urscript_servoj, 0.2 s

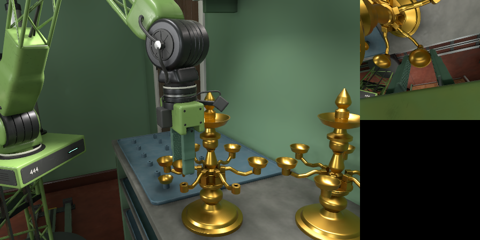R joints 19 34 100 0 46 -59, 805 -255 933, 0 0 -100, 65 -76 0, 44. Torso joints 538. Base. Camera 977 -748 1170, -32 91 -25, 95 32 -5
servoj([0.3297, 0.5970, 1.7458, 0.0002, 0.8016, -1.0374])
rq_move(147)
set_torso([0.538])
set_base([0.000, 0.000, 0.0000])

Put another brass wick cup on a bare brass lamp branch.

servoj([0.3307, 0.6061, 1.7544, -0.0003, 0.7810, -1.0380])
rq_move(179)
set_base([0.000, 0.000, -0.0005])
